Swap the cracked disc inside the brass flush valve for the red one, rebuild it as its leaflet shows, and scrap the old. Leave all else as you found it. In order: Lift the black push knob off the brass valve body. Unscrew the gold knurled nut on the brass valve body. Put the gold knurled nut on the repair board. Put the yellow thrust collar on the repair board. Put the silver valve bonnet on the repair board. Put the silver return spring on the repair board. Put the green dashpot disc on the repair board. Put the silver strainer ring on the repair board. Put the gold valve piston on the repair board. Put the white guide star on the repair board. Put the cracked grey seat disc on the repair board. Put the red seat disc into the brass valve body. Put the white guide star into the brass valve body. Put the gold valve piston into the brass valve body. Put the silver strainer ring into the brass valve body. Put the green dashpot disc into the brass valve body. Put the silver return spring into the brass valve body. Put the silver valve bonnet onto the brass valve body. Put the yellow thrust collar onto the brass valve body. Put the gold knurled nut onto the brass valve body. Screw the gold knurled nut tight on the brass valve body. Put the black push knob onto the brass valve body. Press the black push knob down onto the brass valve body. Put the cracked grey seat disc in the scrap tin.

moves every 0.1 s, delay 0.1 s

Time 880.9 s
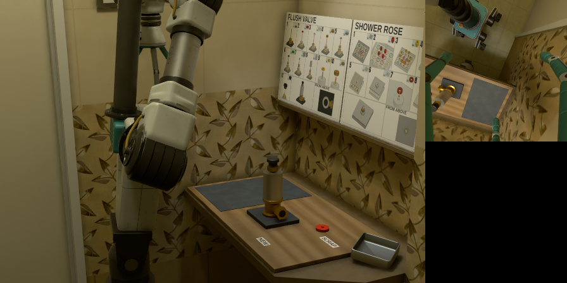C516 R455587680500600500478500598175t500404700i583548700m417548700e489513595

R499499499
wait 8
R500499499
R509498492t500506500i495497500m505497500e519503496
R519497483t500512500i490494500m510494500e538507492
R533495472t500512500i490494500m510494500e560513486
R543494465t500511500i491495500m509495500e565514478
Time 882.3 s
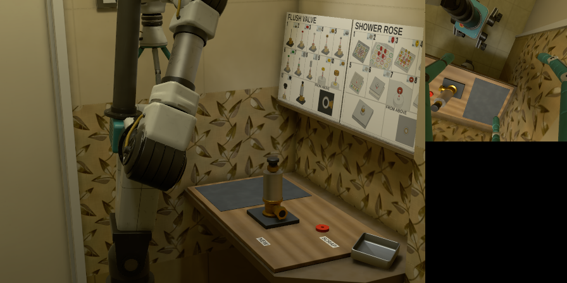C516 R457587678500600500478500598166t500411700i578545700m423545700e494514594

R542493466t500511500i490495500m510495500
R536494470t500511500i490495500m509495500
R521496481t500511500i491495500m509495500
R510498490t500511500i491494500m509494500
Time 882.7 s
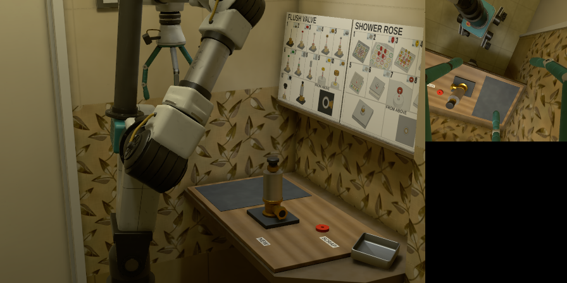C516 R470585667499600500478499598136t500426700i564538700m435538700e512517585

Rt500511500i491494500m509494500
Rt500511500i490494500m510494500
Rt500511500i490495500m510495500
Rt500511500i490494500m510495500
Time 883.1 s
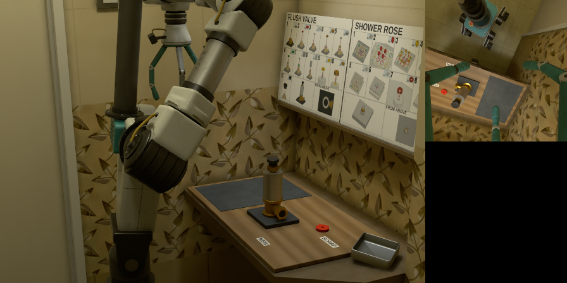C516 R473584664500600500478500598109t500440700i553530700m447530700e514517583

Rt500511500i490494500m510494500
R498500501t500512495i490494499m510494500
R497499501t500512485i490494489m510494491
Rt500512475i490494479m510494480
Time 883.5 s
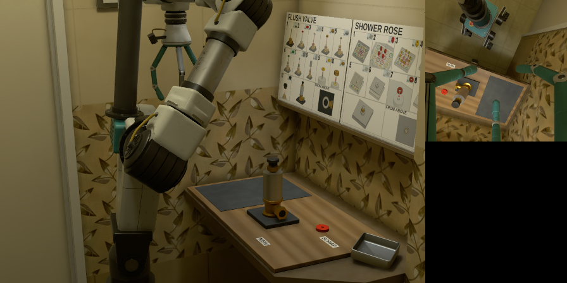C516 R473584664500600500478500598079t500455699i540523700m459523700e514517583

Rt500508479i490495471m510494470
Rt500504487i497499487m503498487
Rt500502492i498499489m502499488
Rt500506496i494496499m506497500
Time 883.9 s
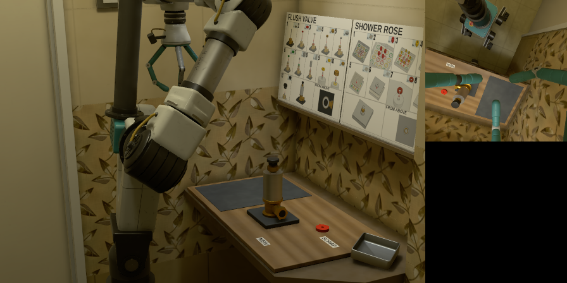C516 R473584664500600500478500598050t500468673i527516672m473515673e514517583

Rt500501497i499499495m501499495
R498500501t500499499m499500497
R499500502501501500500
R500501505502502500500
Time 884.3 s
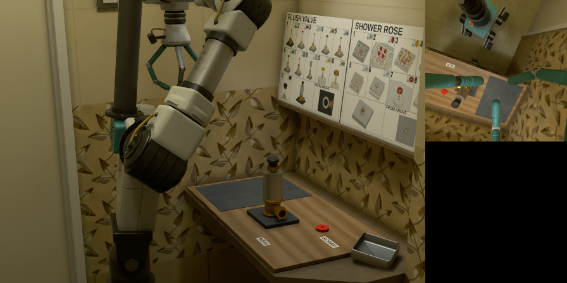C516 R473584664500600500478500598044t500471668i524514669m475514670e514517583

R501503508503504501500
R501504512505506502500
R502506516507507503500
R504507519509509503500
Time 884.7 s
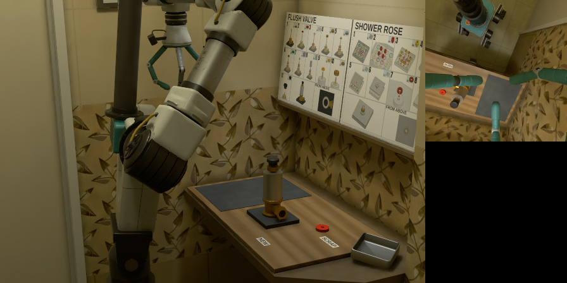C516 R473585666499600502481498598048t500470667i526515668m473515668e514517583

R505508523511511504500
R505508526512512505500
R506508529514513507500
R506508531515514508500e516507493
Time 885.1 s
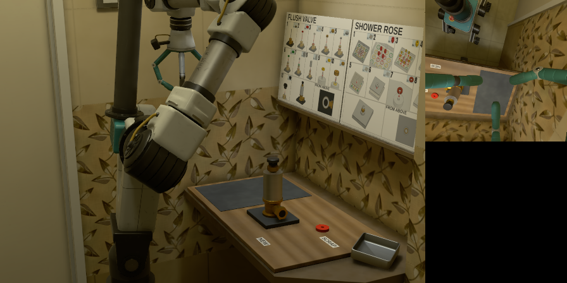C516 R475588675496599515494485599048t500470667i526515668m473515668e517518581

R507508533516515510500
R506507534517515512500
R505506535517515514500
R504504534518514515500e519510490
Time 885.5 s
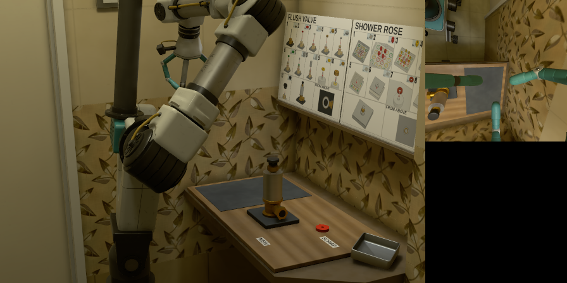C516 R477590685491595530510470595048t500470667i526515668m473515668e522520579

R503502533518514517500e521512489
R502499531519512520500
R500494528520510522500
R499488525521507523500e524514484
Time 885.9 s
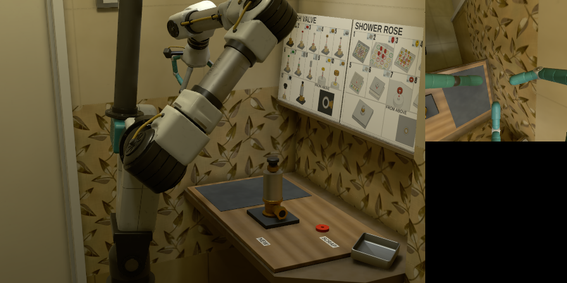C516 R479591699481582554534454582048t500470667i526515668m473515668e528524576

R499479522523503522500e525517483
R499468518526498520500e528520481
R502457511529492515500
R503448503531487508500
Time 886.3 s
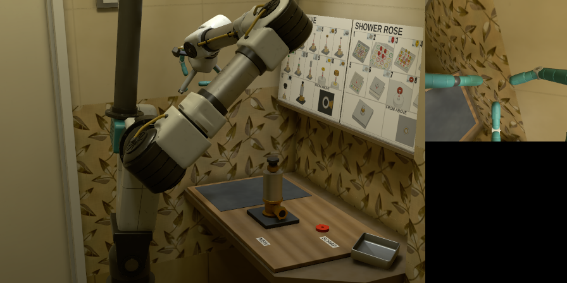C516 R478583708467559574550445566048t500470667i526515668m473515668e535528570

R505445495533484500500e527524476
R505446488534483494500e525523477
R505451481533482489500e523524476
R502456475532482487500e522525478
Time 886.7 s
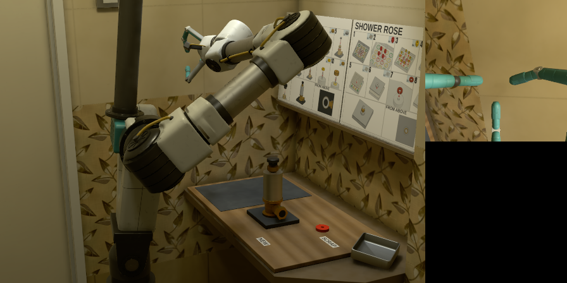C516 R479564709453529583543425550048t500470667i526515668m473515668e543535562

R499465468529481485500e520524479
R495473463527480484500e519525480
R491483459522480485500e516523482
R489493457517479485500e513520485
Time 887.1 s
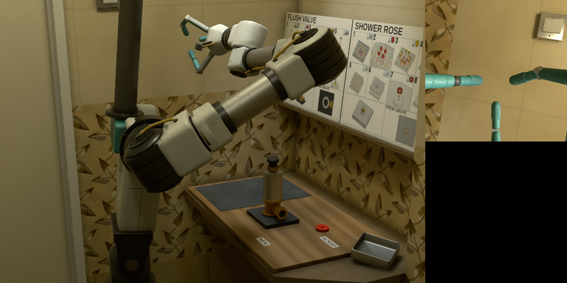C516 R479549699439510579520406528048t500470667i526515668m473515668e550543554

R489503456511478486500e511518488
R490515456505479485500e510518491
R494528458499480484500e509517493
R500538460494483482500e508516494
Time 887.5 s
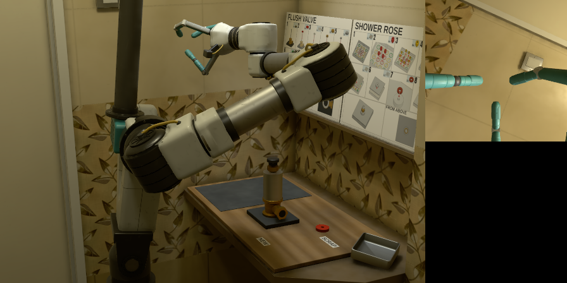C516 R474549683424511564499401515048t500470667i526515668m473515668e554549549

R509548463489486480500e507515495
R518556467485489478500e507514495
R528562470482493477500e505512497
R537565474480497476500e505511496
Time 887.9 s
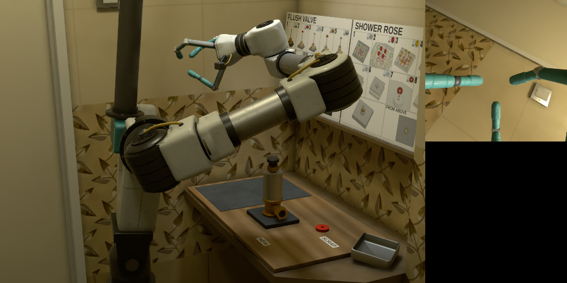C516 R476565668419533549476406523048t500470667i526515668m473515668e556554547

R546566476478501475500e505512498
R553565478478505475500e505512496
R560562480477509475500e505511496
R564558480478512476500e504511496
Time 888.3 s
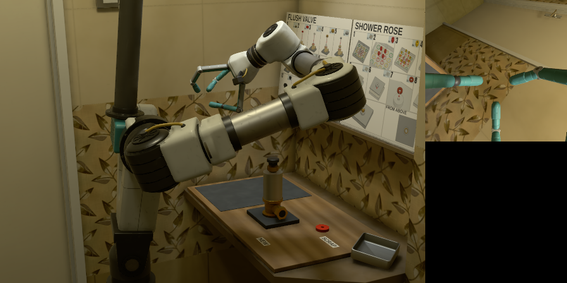C516 R488585659429559538455420540048t500470667i526515668m473515668e558559546

R566551480478514476500e503508498
R566546480479515477500
R566540480481516478500e503508499
R565535480482517479500
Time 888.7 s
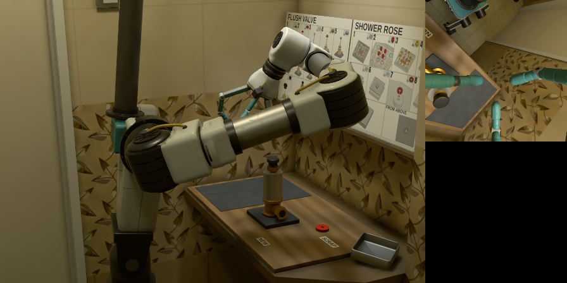C516 R514608650454585526445450567048t500470667i526515668m473515668e559561544

R561529479484518481500
R557524480486518482500
R551518480487517484500
R545515481489515486500e507524502
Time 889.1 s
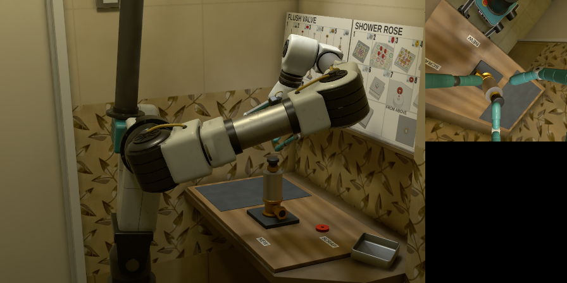C516 R534619643475596516451473583048t500470667i526515668m473515668e558560543

R540511484490514488500e510532503
R534510486492512490500e509529503
R528506488493510491500e503510501
R518503491495508492500e501504499
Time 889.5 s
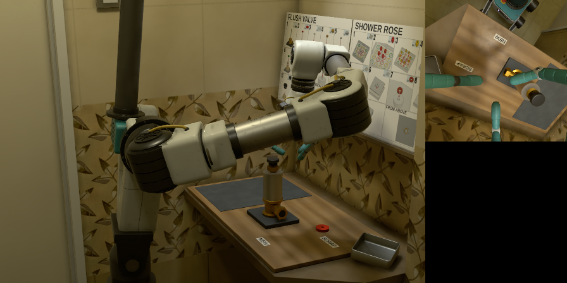C516 R550625635491599506464491593048t500470667i526515668m473515668e560566543

R512503493
R507501497498503497500
hold
hold
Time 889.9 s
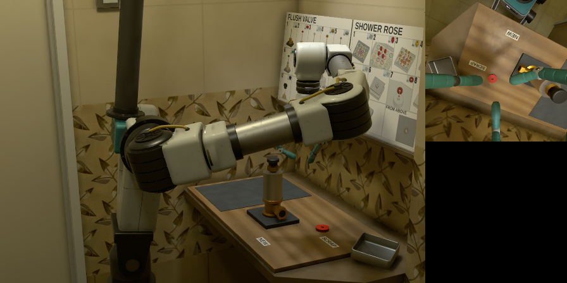C516 R558626631499600501472499596048t500470667i526515668m473515668e561567543

R499499501
hold
hold
B500500504
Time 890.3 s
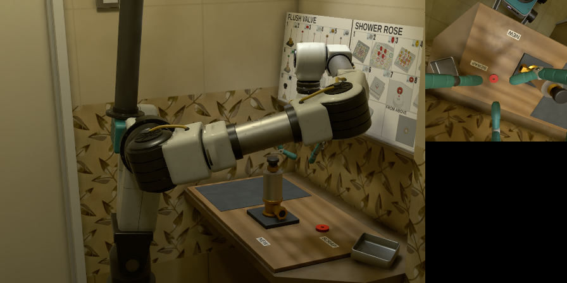C516 R558626631500600500473500596048t500470667i526515668m473515668e561567543

B500500516
B500500533
B500500548
B500500559
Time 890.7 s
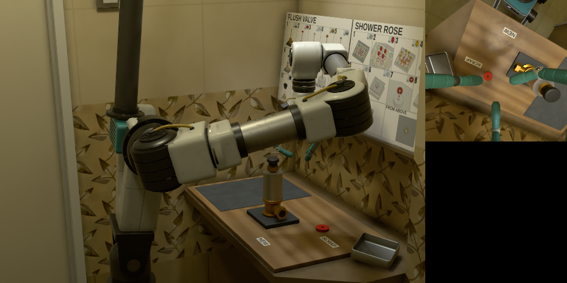C516 R555626638500600500466500594048t500470667i526515668m473515668e563567549

B500500564
B500500563
B500500555
B500500542
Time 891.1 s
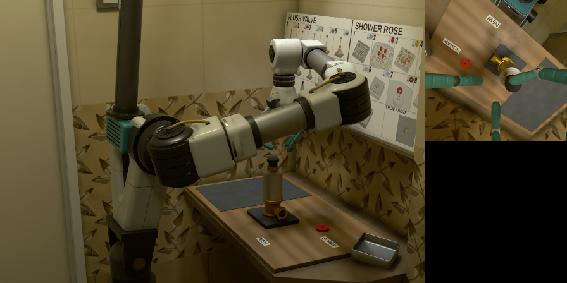C516 R544627659500600500449500586048t500470667i526515668m473515668e568567572

B500500524
hold
hold
hold
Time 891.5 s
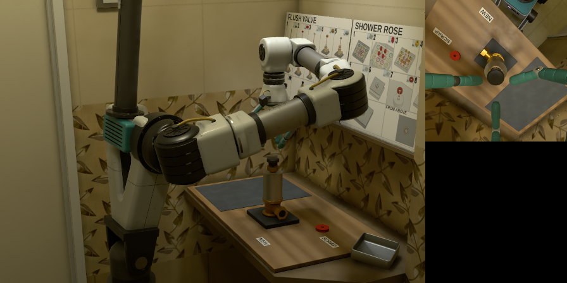C516 R540626665500600500444500583048t500470667i526515668m473515668e569567582

hold
hold
R498506501
R497513500
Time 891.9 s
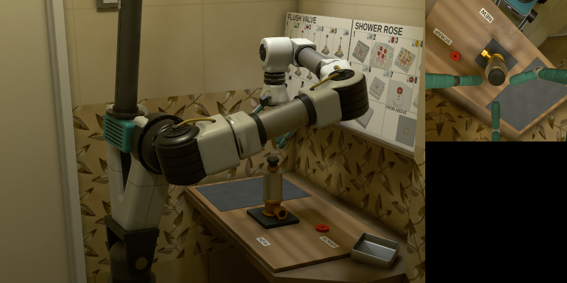C516 R540626664500600500444500583048t500470667i526515668m473515668e569567581

R497525500
R498533500
R498533500
R498527500
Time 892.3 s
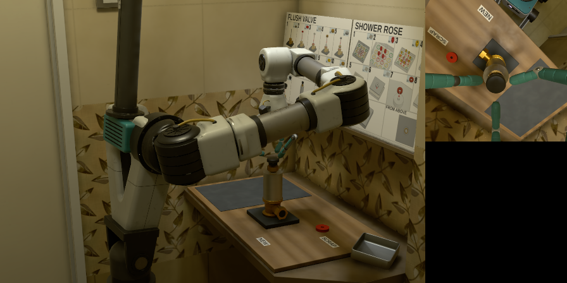C516 R540635664500600500444500583048t500470667i526515668m473515668e570570581

R498516500
hold
hold
hold
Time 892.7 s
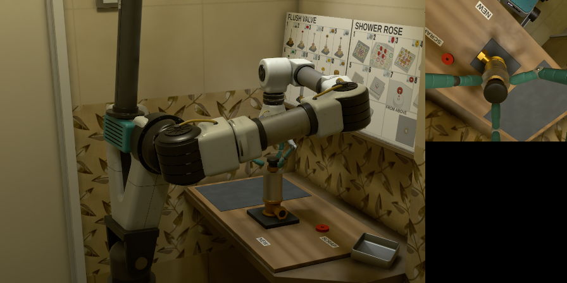C516 R539641664500600500444500583048t500470667i526515668m473515668e571574581

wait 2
Rt500503500i498499500m503499500
Rt500505500i496497500m505498500
Rt500505500
Rt500505500i496497500m504498500
Rt500505500i495498500m504497500
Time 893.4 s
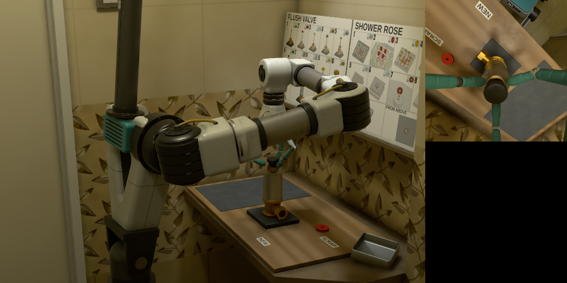C516 R539641664500600500444500583039t500475667i523513668m478513667e571574581

Rt500505500i495498500m504497500
Rt500505500i495498500m504497500
Rt500501500i496497500m504498500
Rt500499500i496497500m505498500
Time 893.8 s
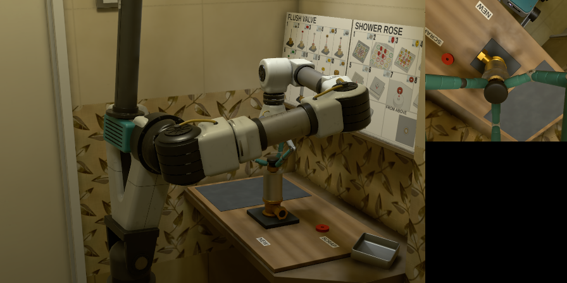C516 R540641664500600500444500583027t500480668i517510668m482510668e571574581

Ri495497500m505498500
Ri495497500m501500500
Rt500501499i499500499m501499499
Rt500506497i494497496m507496496
Rt500510495i489494493m512493493
Ri489493493
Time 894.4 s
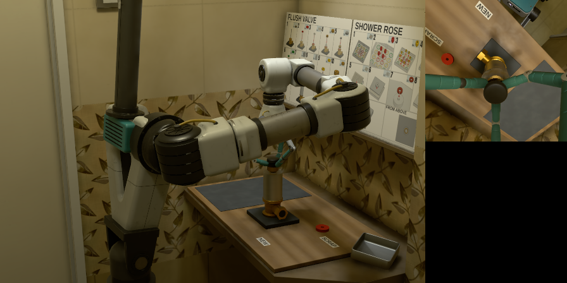C516 R539641664500600500444500583024t500480667i514508668m485509668e571574581

R499497500m511494494
R499495500m511495494
R499494500
R499492500t500509495i488493493m513494493
R498491500t500510494i486492491m514493492
R498490500t500512493i485491490m515492491
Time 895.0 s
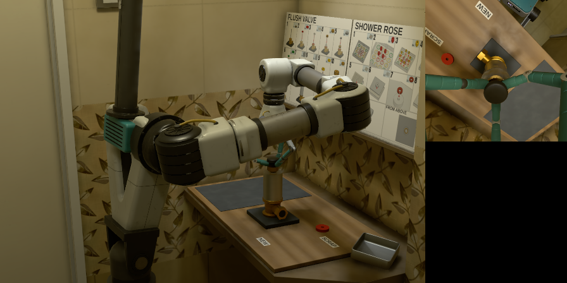C516 R540640664500600500444500583020t500483666i514507667m486508667e571574581

R498495500t500505498i489494494m510495495
R499496501
R499496500i489495494m511496495
R498496500
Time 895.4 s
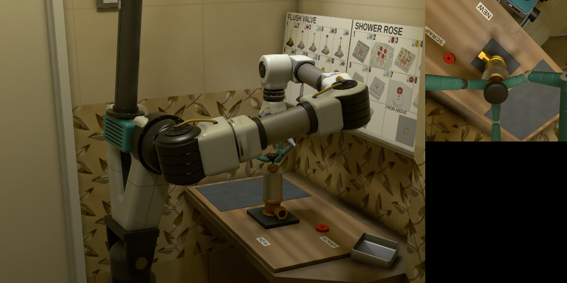C516 R540638664500600500444500583020t500482666i514507667m486508667e571573581

hold
hold
hold
R500496497t500505498i491496495m508495495
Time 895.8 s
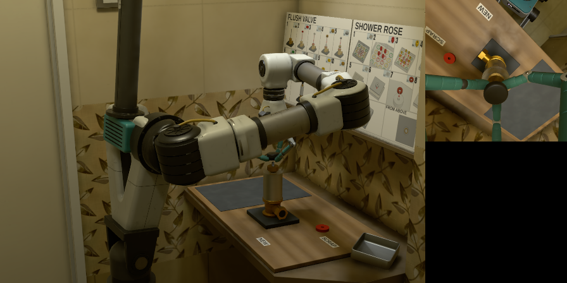C516 R539637664500600500444500583020t500482666i513508667m487509667e571572581

R503494493t500504498i492497496m507496496
R510500482t500503499i493497497
R517509470i494497497m507497497
R524521459t500502499
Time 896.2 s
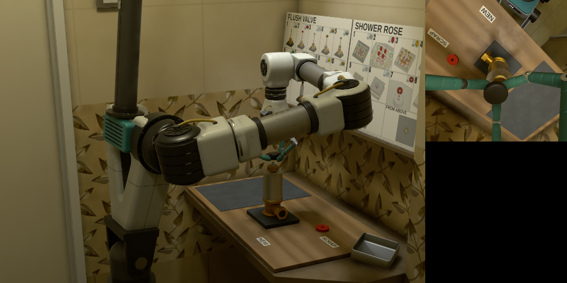C516 R541637661500600500444500583020t500482666i513508667m487509667e571572579

R528529453m506497497
R529535451
R529538451i494498497m506498497
R527540452
